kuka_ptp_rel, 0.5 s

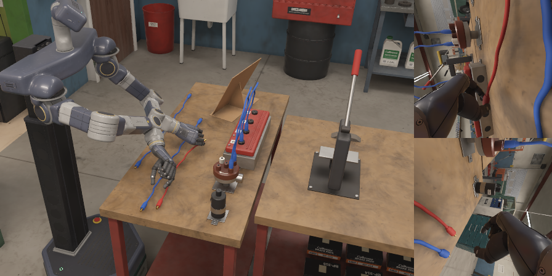R joints 19 95 -117 97 47 -105 68, 503 -226 102, -8 -79 -61, 99 -10 0, 21, tips 15 22 124, 15 71 125, 6 44 75, -10 40 66, -22 40 59. L joints 34 41 -86 101 -18 -85 9, 541 161 52, 39 70 -60, -88 48 0, 4, tips 15 -33 124, 16 -59 125, 7 -45 63, -10 -42 56, -22 -42 51. Torso joints 584. Base. Camera 1040 -1425 1137, -24 81 -54, 96 29 1

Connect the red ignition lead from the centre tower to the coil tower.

R: PTP_REL {A1 -1.59, A2 -5.95, A3 -5.17, A4 -3.81, A5 -3.98, A6 2.61, A7 3.72}
R: GRIP(21.3)
L: PTP_REL {A1 0.70, A2 -0.23, A3 -0.18, A4 0.09, A5 0.32, A6 0.91, A7 -0.07}
L: GRIP(0.0)
SET_torso({t1 2.4})
